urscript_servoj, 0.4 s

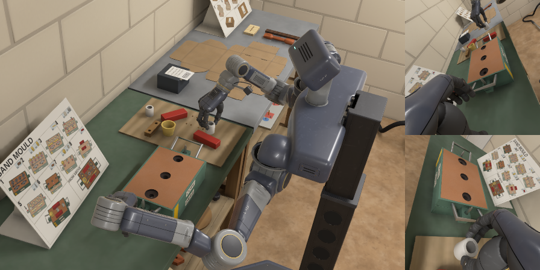R joints 50 64 -59 116 80 -91 -5, 403 -116 1007, 0 -1 -100, 49 87 -1, 28, tips 15 24 124, 24 67 125, 6 67 125, -10 41 57, -22 41 52. L joints 83 85 -62 60 121 -110 -79, 391 479 1062, 6 -16 -98, -35 92 -17, 62, tips 15 -8 125, 21 -85 126, 4 -85 126, -13 -86 122, -28 -87 109. Torso joints 550. Base. Camera -123 1276 2109, 29 -73 -61, -91 -42 7
servoj([0.8731, 1.1193, -1.0336, 2.0309, 1.3945, -1.5838, -0.0918]) # right
rq_move(181) # right
set_thumb([0.015, 0.024, 0.124]) # right
set_index([0.024, 0.067, 0.125]) # right
set_middle([0.006, 0.067, 0.125]) # right
set_ring([-0.010, 0.041, 0.057]) # right
set_little([-0.022, 0.041, 0.052]) # right
servoj([1.4541, 1.4803, -1.0850, 1.0516, 2.1104, -1.9114, -1.3739]) # left
rq_move(90) # left
set_thumb([0.015, -0.008, 0.125]) # left
set_index([0.021, -0.085, 0.126]) # left
set_middle([0.004, -0.085, 0.126]) # left
set_ring([-0.013, -0.086, 0.122]) # left
set_little([-0.028, -0.087, 0.109]) # left
set_torso([0.550])
set_base([0.000, 0.000, 0.0000])

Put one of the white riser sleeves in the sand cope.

servoj([0.5373, 1.2640, -1.0551, 1.8827, 1.3014, -1.5017, 0.1254]) # right
rq_move(219) # right
set_thumb([0.016, 0.041, 0.120]) # right
set_index([0.023, 0.058, 0.123]) # right
set_middle([0.006, 0.059, 0.122]) # right
set_ring([-0.010, 0.043, 0.056]) # right
set_little([-0.021, 0.041, 0.051]) # right
servoj([1.4550, 1.4795, -1.0849, 1.0519, 2.1107, -1.9116, -1.3743]) # left
set_ring([-0.013, -0.085, 0.122]) # left
set_base([0.000, 0.000, -0.0003])
